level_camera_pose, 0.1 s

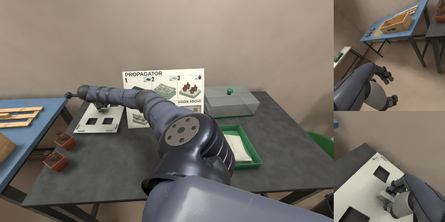R -378 566 630, 0 100 0, -2 0 100, 9, tips 15 34 124, 23 57 125, 6 57 125, -10 40 63, -21 39 57. L -444 377 -255, 0 100 0, 84 0 -54, 34, tips 15 -22 124, 24 -72 126, 6 -71 125, -10 -41 66, -21 -39 60. Base. Head -72 42. Camera 601, 0 67 74, 100 0 0
R405641408500600500498500600009t500500500i500500500m500500500r500500500l500500500 L389594186500600500584500446034t500500500i500500500m500500500r500500500l500500500 B500500500 E500500

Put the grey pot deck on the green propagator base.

R405641407500600500498500600000t502520492i498489496m499489494r500500498l500500498 Li500501500m500501500
